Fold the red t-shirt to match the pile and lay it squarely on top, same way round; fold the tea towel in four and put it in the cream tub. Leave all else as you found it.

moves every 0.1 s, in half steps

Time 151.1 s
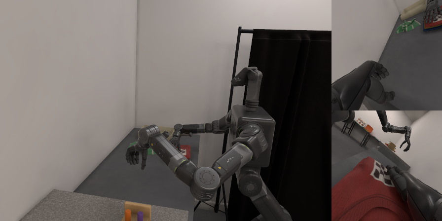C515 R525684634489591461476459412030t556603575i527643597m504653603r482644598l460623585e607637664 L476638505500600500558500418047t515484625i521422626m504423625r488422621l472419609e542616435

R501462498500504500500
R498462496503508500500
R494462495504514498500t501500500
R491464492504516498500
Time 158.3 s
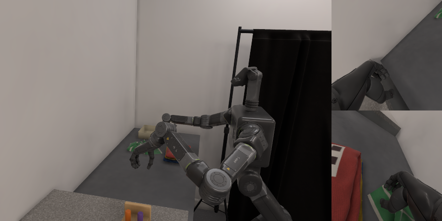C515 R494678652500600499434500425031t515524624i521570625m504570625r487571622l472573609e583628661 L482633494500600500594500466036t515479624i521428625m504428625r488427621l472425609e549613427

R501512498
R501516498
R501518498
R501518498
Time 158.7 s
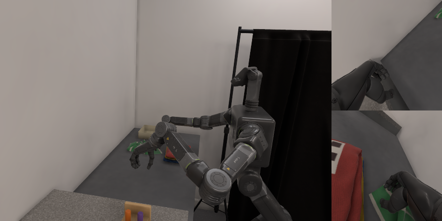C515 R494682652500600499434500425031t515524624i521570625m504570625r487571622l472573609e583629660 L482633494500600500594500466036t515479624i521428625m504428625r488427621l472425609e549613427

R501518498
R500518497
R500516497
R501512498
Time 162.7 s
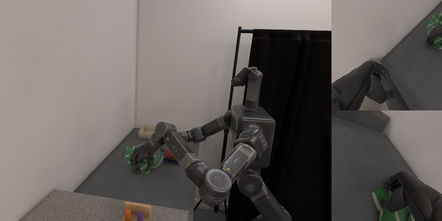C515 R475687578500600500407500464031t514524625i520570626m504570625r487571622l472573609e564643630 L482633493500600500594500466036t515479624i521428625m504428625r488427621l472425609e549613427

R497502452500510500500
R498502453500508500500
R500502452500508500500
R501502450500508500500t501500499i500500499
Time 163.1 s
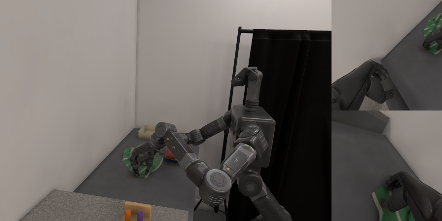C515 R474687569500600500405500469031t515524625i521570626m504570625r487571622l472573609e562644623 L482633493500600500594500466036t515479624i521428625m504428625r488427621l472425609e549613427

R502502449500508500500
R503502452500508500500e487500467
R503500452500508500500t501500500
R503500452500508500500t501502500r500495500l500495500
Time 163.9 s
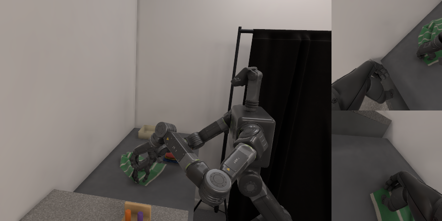C515 R475687547500600500402500481016t516535621i521565624m504567624r488566622l472568609e558645607 L482633493500600500594500466036t515479624i521428625m504428625r488427621l472425609e549613427

R506498457500508500500t499498502
R503498466500506500500t499489503i500506502m500504502r500505500l500505500
R504498474500504500500t499490502i500507502e492492479
R503500481t499491501i500508501m500505501e491490489
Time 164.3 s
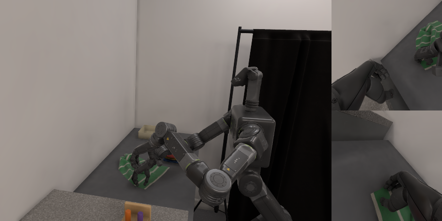C515 R476687540500600500401500484028t515526624i521569626m504570625r487569622l472572609e556644601 L482633493500600500594500466036t515479624i521428625m504428625r488427621l472425609e549613427

R502500491500502500500i501506501e493492496
Rt500498500
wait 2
Rm500499500
Ri500501500 E502500
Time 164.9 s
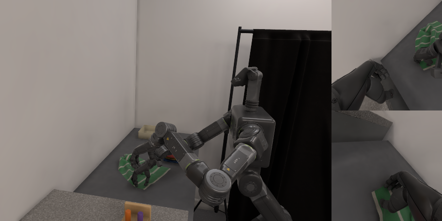C515 R476687539500600500401500485033t515523624i521572626m504571625r487570622l472572609e555643601 L482633493500600500594500466036t515479624i521428625m504428625r488427621l472425609e549613427

E519500
Ri500500499m500499500 E548500
E582500
E607500
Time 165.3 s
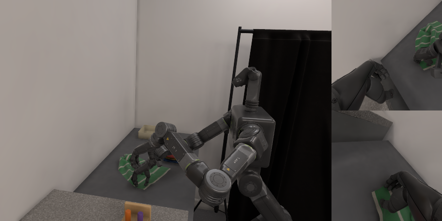C515 R476687539500600500401500485033t515523624i521572625m504570625r487570622l472572609e555643601 L482633493500600500594500466036t515479624i521428625m504428625r488427621l472425609e549613427

Ri500499500 E614500
Rt500501500m500499500 E602500
E572500
Ri500499500
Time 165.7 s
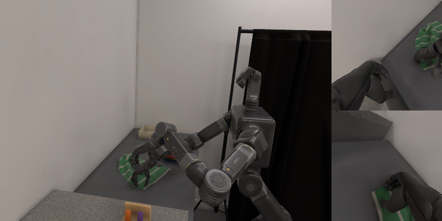C515 R476687539500600500401500485031t515524624i521571625m504570625r487570622l472572609e555643601 L482633493500600500594500466036t515479624i521428625m504428625r488427621l472425609e549613427

hold
Rt501500500
Ri500499501
hold
Rm499500500
Rm500501500 Lm500501500
R503494504t500498500i500501500m500502500r500502500l501502500 Lt500497500r500501500l500501500
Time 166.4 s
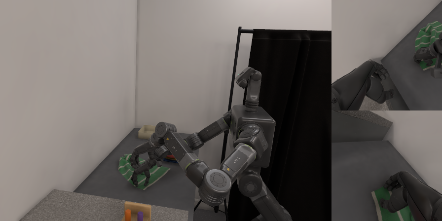C515 R476687539500600500401500485031t515524624i521570626m504570625r487570622l472572609e555643601 L482633493500600500594500466036t515479624i521428625m504428625r488427621l472425609e549613427

R503480504i500502500 L500498502t501492499i500503499m500502499
R505460505500502500500l500501500 L501498504t500497500i500501500m500501500
R506444509500504500500 L499500506t500502500m499500500
R508444513500504500500 L500502508
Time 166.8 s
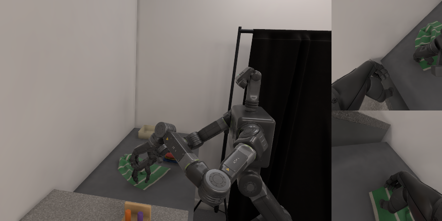C515 R476680540500600500401500486034t515522624i521571626m504571625r487572622l472574609e554642602 L481633494500600500594500466031t515475624i521429625m504429625r488428621l472426609e549613427

R509452515500504500500 L498504509m500499500
R513464516500506500500 L498506511
R514474520500510500500 L498508513500504500500
R518482529500510500500 L499510514500506500500
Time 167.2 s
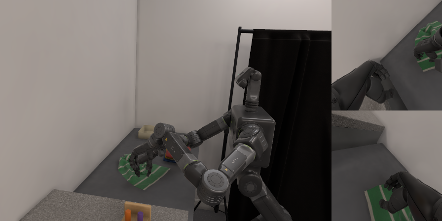C515 R478673543500600500400500491034t515522624i521572626m504571625r487572622l472574609e554641605 L480635496500600500594500466035t515478624i521429625m504428625r488428621l472426609e548614428

R522484539500512500500 L497512517500506500500
R527486544500512500500 L496516523500506500500
R530486549500512500500 L497518525500506500500
R531488555500510500500e516506544 L497522525500506500500
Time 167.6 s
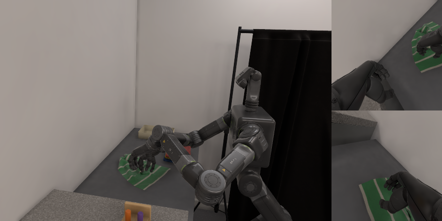C515 R483670552500600500400500500034t515522624i521572626m504571625r487572622l472574609e557644611 L479639500500600500592500461035t515478624i521429625m504428625r488428621l472426609e546616431

R533488557500510500500 L497522527500506502500
R535492557500512498500 L497524529
R535492557500512498500 L500524531500504500500
R533492557502512500500 L500526533500506500500
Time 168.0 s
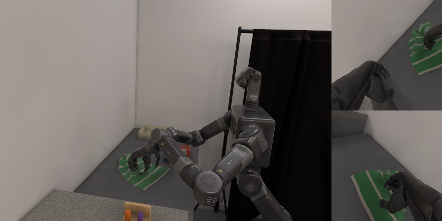C515 R489668564500600499400500508034t515522624i521572626m504571625r487572622l472574609e562645621 L478644505500600500591500458035t515478624i521429625m504428625r488428621l472426609e544619434

R532494553502512500500 L498526533500506500500
R529494547500510500500 L498528531500506500500
R529496543500510500500 L500528531500506500500
R528498540500510500500 L502528532500506502500
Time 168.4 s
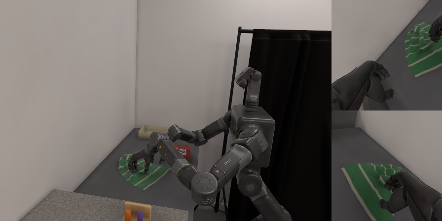C515 R495668574500600500401500516034t515522624i521572626m504571625r487572622l472574609e567647628 L477650512501600500589500454035t515478624i521429625m504428625r488428621l472426609e543623438

R527500534500508500500 L502528534498506502500
R526502532500506498500 L502530534498506500500
R524502532500506498500e519498527 L503532536500504500500
R526504530500508500500 L503534538502504500500
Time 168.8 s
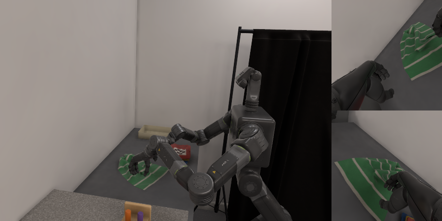C515 R500668581500600500402500521034t515522624i521572626m504571625r487572622l472574609e572648633 L477657519500600500587500451035t515478624i521429625m504428625r488428621l472426609e541627443

R526504530500508500500 L505534540500506500500
R526506528500508500500 L505536540500506502500
R525506526500506500500 L504538542500506502500
R522506522500506500500 L505536538e493514526
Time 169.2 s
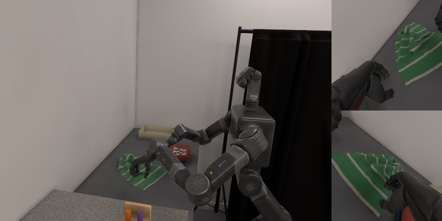C515 R505670587500600500403500526034t515522624i521572626m504571625r487572622l472574609e577649638 L477665527500600500585500447035t515478624i521429625m504428625r488428621l472426609e540631448

R520506519500506500500 L504532534500504500500
R515506514500504500500 L503524528
R510504510502504500500 L504518522500502500500
R507502505 L505510513
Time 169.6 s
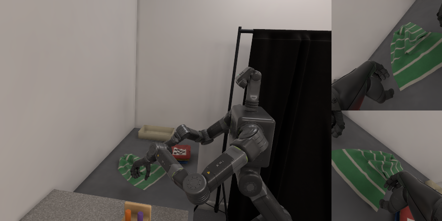C515 R508671590500600500404500530034t515522624i521572626m504571625r487572622l472574609e580650640 L478671533500600500584500445035t515478624i521429625m504428625r488428621l472426609e539633453

R504500501
hold
hold
R506504501500502500500t500498500i500503499m500503500r500503500l500503500 L502502502t500503500i500496500m500497500r500496500l500496500
R511508504498504500500t500497500m500504500l500504500 L503508506
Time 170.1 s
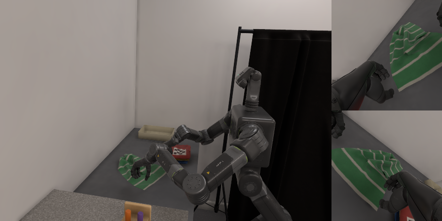C515 R508672590500600500405500530035t515522624i521572626m504572625r487573622l472574610e580650640 L478672534500600500584500445036t515479624i521428625m504428625r488427621l472425609e539634453

R515516505500508500500i500503500r500503500 L506516511r500497500
R516520507500510500500 L507522513m500499500
R515526505500510500500 L507524513
R513524506500510500500 L506524509500498502500
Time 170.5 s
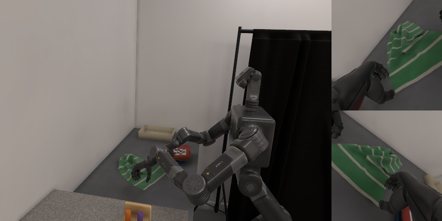C515 R511675591500600500407500536041t515519624i521575626m504575625r487576622l472577610e584652640 L479676536501600500584500445041t515481624i521425625m504425625r488424621l472422609e539636455

R511526504500510500500 L505524507
R509526502500510500500 L505526505500498500500
R506526501 L503526504
R504526499500504500500 L502526502
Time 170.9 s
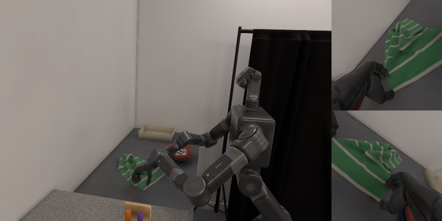C515 R513682592500600500409500542041t515519624i521575626m504575625r487576622l472577610e587654639 L479682537500600500584500446041t515481624i521425625m504425625r488424621l472422609e540639457

R502524500 L502524500
R502520498e504500501 L502520500
R502514500 L502514498
R500510502 L502508500
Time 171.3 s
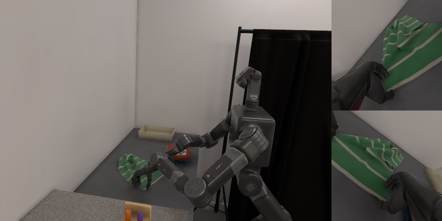C515 R513686592500600500410500543041t515519624i521575626m504575625r487576622l472577610e588655639 L479687537500600500584500446041t515481624i521425625m504425625r488424621l472422609e542640457

L502504500
hold
hold
R502500500502500502500t500503500i500496500m500497500r500497500l500498500 L502502500503500504500t500498500i500502500m500502500r500503500l500503500
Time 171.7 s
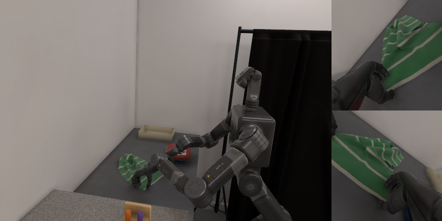C515 R512687592500600500410500543041t515519624i521575626m504575625r487576622l472577610e588655639 L479687537500600500584500446041t515481624i521425625m504425625r488424621l472422609e542640457

R502502498503500506500t500506500i500494500m500495500r500495500l500496500 L502502500503500506500t500496500i500504500m500505500r500505500l500505500
R504500497i500494500r500495500 L502502500503500504500i500504500r500505500
Ri500494500m500495500r500495500l500496500 L502502500i500504500m500505500r500505500l501505500
Rt501504500i500494500m500495500r500495500l500495500 Lt500496500i500504500m500505500r500505500l501505500
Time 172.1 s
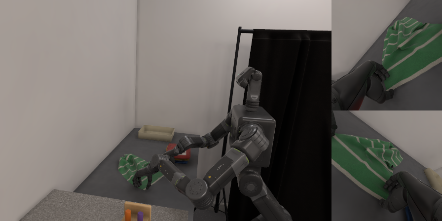C515 R513687592498600501410497543030t515523624i521567626m504569625r487569622l472573610e589655639 L480687537497600502584503446034t515479624i521430625m504431625r488431621l472428609e543641456

R498502502t500504500i500494500m500495500r500495500 Li500504500r500505500l500505500
Rt500505500i500494500m500495500r500495500l501495500 Lt500496500i500504500m500505500r500505500l500505500
Rt500505500i500494500m500495500r500495500l501494500 Lt501495500i500504500m500505500r500505500l500505500
R498502502t500506500i500494500m500495500r500495500l500494500 Li500504500m500505500r500505500l500505500
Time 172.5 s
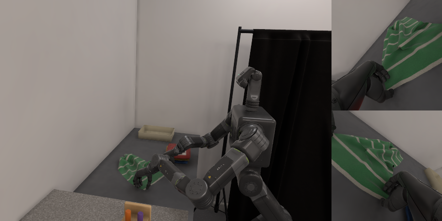C515 R513687592498600501410498543021t515526625i521561626m504563625r487564622l473567610e589655639 L480687537498600502584503446028t515478624i521434625m504436625r488436622l472434609e543641456

Rt500506500i500493500m500495500r500495500l500494500 Lt500495500i500504500m500505500r500505500l500505500
Rt500507499i500493499m500495500r500495500l500494500 Lt500494500i500504500m500505500r500505500l500505500
Rt501507499i500493499m500495500r500495500l500494500 Lt500494500i500504500m500505500r500505500l500506500
Rt500507499i500494499m500495500r500495500l500494500 Lt500493500i500504500m500505500r500505500l500506500
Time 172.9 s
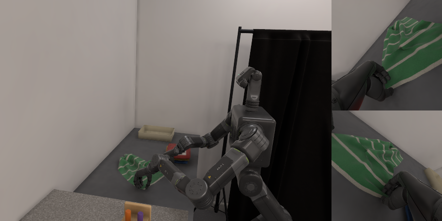C515 R513687592498600501410497543006t515533624i521552625m504556625r487557622l472558610e589655639 L480687537498600502584503446017t515474625i521440625m504443625r488443622l472442609e543641456

Ri500495499m500495500r500495500l500494500 Lt500493500i500504500m500505500r500505500l500506500
Rt500504500i500495499m500495500r500494500l500494500 Lt500492500i500504500m500505500r500505500l500506500
Rt500505500m500495500r500494500l500494500 Lt500492499i500505500m500505500r500505500l500506500
Rt500506500m500495500r500494500 Lt500492499i500505500m500505500r500505500
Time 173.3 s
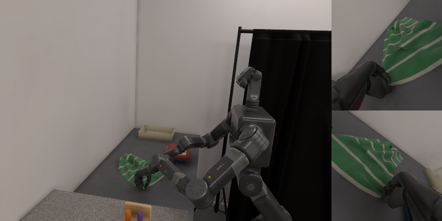C515 R513687592497600501410497543000t515535625i522549625m504550626r487550622l472551610e589655639 L480687537498600502584503446005t515467625i521445625m504449625r487449622l472449610e543641456

Rt500507500m500495500 Lt500492499i500505500m500505500r500504500
Rt501510497i499494498m500498499 Li500505500
Rt503525490i498487494m501494496 Lt500493499i500505499m500501499
Rt505537482i497480490m501490494 Lt500496499i500504499m500502499
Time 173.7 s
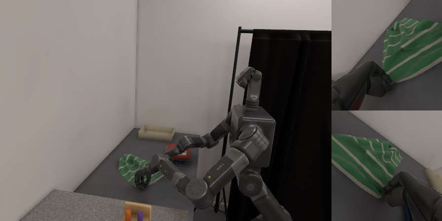C515 R513687592497600501410497543000t515537625i522549625m504549625r487547622l472549610e588655639 L479687537497600502584504446000t514465625i521449626m504451626r487453622l472451609e543641456

Rt505540479i496478489m501489494 Lt502482494i499508496m501506497
Lt504469487i498515493m501510495
Lt505461480i498520490m501512494
hold
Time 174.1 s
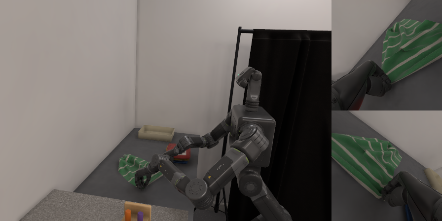C515 R513687592497600501410497543000t514538625i522549625m504548625r487547622l472549610e588655639 L480687538497600502584504446000t515462624i519449625m505451626r487453622l472451609e543641456

hold
hold
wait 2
R500494502500498500500 L500496498
R500484500 L502488498500498500500
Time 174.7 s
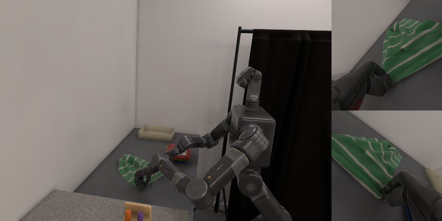C515 R513687592498600501410497543000t515538625i522549625m504548625r487547622l472549610e588655639 L479687537497600502584503446000t516462624i521449626m507451627r487453622l472451609e543641456

R498472500500498500500 L499474496500496500500
R498464498500496502500 L501462496500494500500
R497460496 L503458493500494500500
R495460497500496500500 L504460491500494500500
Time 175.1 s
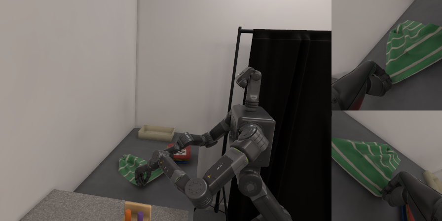C515 R512681592497600501409497541000t514539625i522549625m504548625r487547622l472549610e586654640 L479681536497600502586503449000t516461624i521449626m507451627r487453622l472451609e542639455

R493460495500494500500 L502460489500492502500
R491464496502492502500 L502462489500490502500
R489464494502492502500 L504464487500488502500e494486491
R488464492500492502500 L503464485500488502500
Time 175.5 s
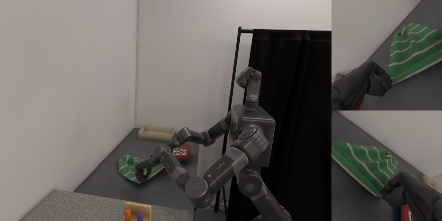C515 R510673591496600502407496536000t514539625i522549625m504548625r487547622l472549610e582652639 L480673534496600502589505456000t516461624i521449626m507451627r487453622l472451609e541637453

R486464490500492502500 L505466483500490500500
R484466491500492502500 L505466481500490500500
R482466491500492502500e473482499 L504464479500488502500
R480468490500492502500 L504466479500488502500
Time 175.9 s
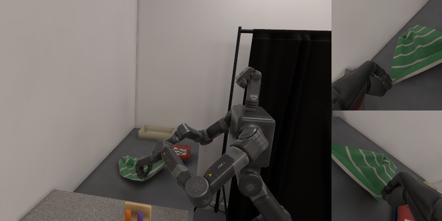C515 R506666589495600502405495531000t514539625i522549625m504548625r487547622l472549610e578649639 L480666530495600502593505463000t516461624i521449626m507451627r487453622l472451609e541635451

R477468488500492502500 L506468478500490502500
R477468488500492502500 L508470476500490502500
R479470488500494502500 L506472477500490500500
R482476491500496502500 L507476480500492500500
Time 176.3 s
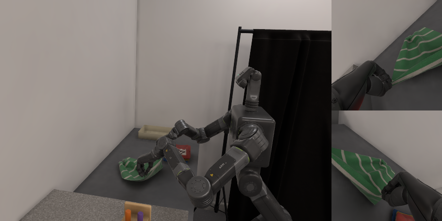C515 R502661587494600502404494526000t514539625i522549625m504548625r487547622l472549610e572646637 L481661526494600502595507469000t516461624i521449626m507450627r487453622l472451609e542633448

R486482492498496502500 L505482483500494500500
R491486494498496500500 L504486489500496500500
R495492497500498500500 L503492495
hold
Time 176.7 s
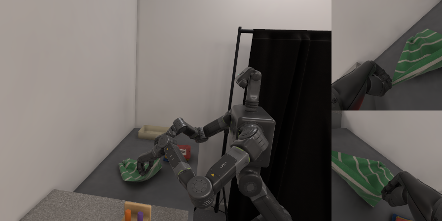C515 R499658585494600501403493523000t514539625i522549625m504548625r487547622l472549610e570645636 L482658523494600502596506473000t516461624i521449626m507450627r487453622l472451609e542632446

L502498500
hold
hold
hold
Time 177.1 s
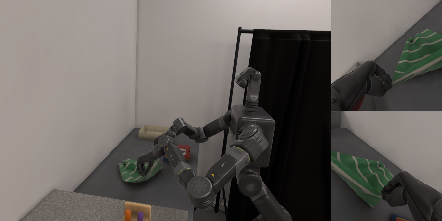C515 R498658585493600501403493523000t514539625i522549625m504548625r487547622l472549610e570645636 L482658523494600502596506473000t516461624i521449626m507450627r487453622l472451609e542632446

L502498502500498502500
R502500502
L503498504
hold
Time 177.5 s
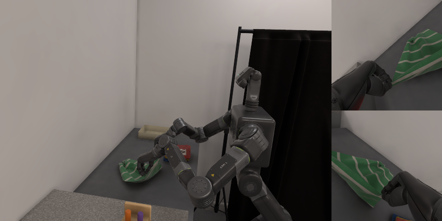C515 R499658585493600501403493523000t514539625i522549625m504548625r487547622l472549610e570645636 L482658523493600502596507474000t516461624i521449626m507451627r487453622l472451609e542632446

R502498502
hold
L502498500
hold
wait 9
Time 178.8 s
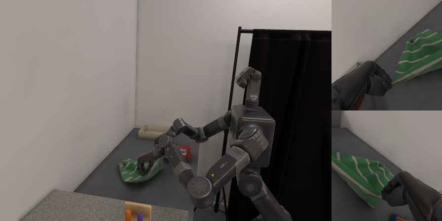C515 R499658585493600501403493523000t514539625i522549625m504548625r487547622l472549610e570645636 L482658523493600502596507474000t516461624i521449626m507451627r487453622l472451609e542632446

hold
hold
hold
hold
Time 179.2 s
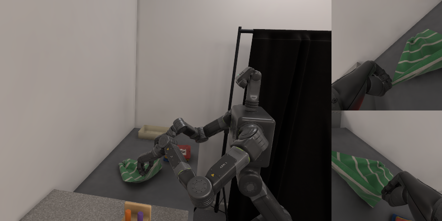C515 R499658585493600501403493523000t514539625i522549625m504548625r487547622l472549610e570645636 L482658523493600502596507474000t516461624i521449626m507451627r487453622l472451609e542632446

hold
hold
hold
hold
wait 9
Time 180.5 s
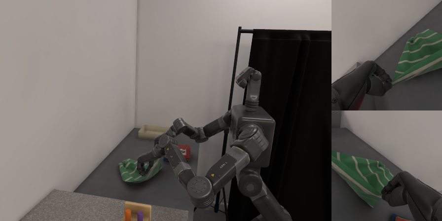C515 R499658585493600501403493523000t514539625i522549625m504548625r487547622l472549610e570645636 L482658523493600502596507474000t516461624i521449626m507451627r487453622l472451609e542632446

hold
hold
hold
hold
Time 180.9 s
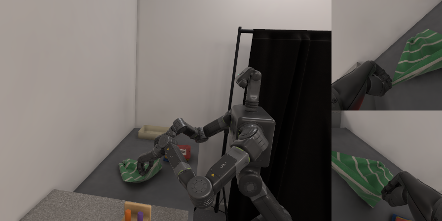C515 R499658585493600501403493523000t514539625i522549625m504548625r487547622l472549610e570645636 L482658523493600502596507474000t516461624i521449626m507451627r487453622l472451609e542632446

hold
hold
hold
hold
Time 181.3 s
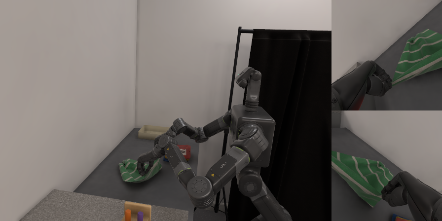C515 R499658585493600501403493523000t514539625i522549625m504548625r487547622l472549610e570645636 L482658523493600502596507474000t516461624i521449626m507451627r487453622l472451609e542632446

hold
hold
hold
hold
hold
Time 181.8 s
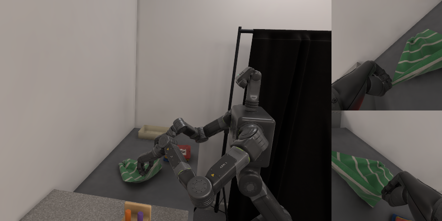C515 R499658585493600501403493523000t514539625i522549625m504548625r487547622l472549610e570645636 L482658523493600502596507474000t516461624i521449626m507451627r487453622l472451609e542632446

hold
hold
R498488498500498502500 L500488498
R491474498 L495474497500500502500
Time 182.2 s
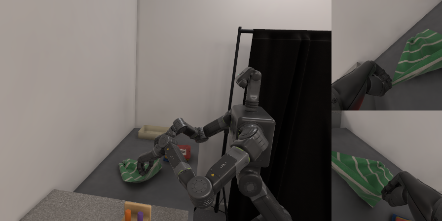C515 R498657585493600502403493523000t514539625i522549625m504548625r487547622l472549610e570644636 L482657523493600502596507474000t516461624i521449626m507451627r487453622l472451609e542632446

R483460495501498504500 L491460494501498504500
R478450494501498506500 L488450490501496506500
R477446494501498506500 L486446490501494506500
R477446494501498506500 L486444490501496506500
